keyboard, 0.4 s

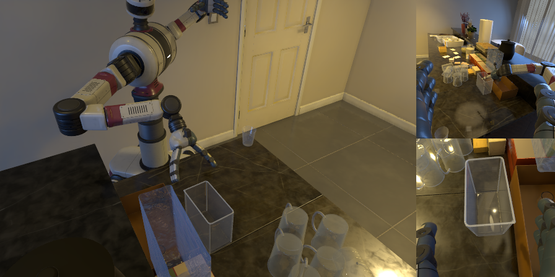R -47 664 745, 36 69 -62, -86 -1 -51, 126, tips 0 -76 145, 23 74 147, 0 73 147, -23 74 147. L 6 289 1387, 4 7 -100, -100 -4 -5, 126, tips 0 76 145, 23 -74 147, 0 -74 147, -23 -74 147. Camera 873, 0 58 81, 100 0 0

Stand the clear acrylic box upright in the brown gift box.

R> d9 f6 s23
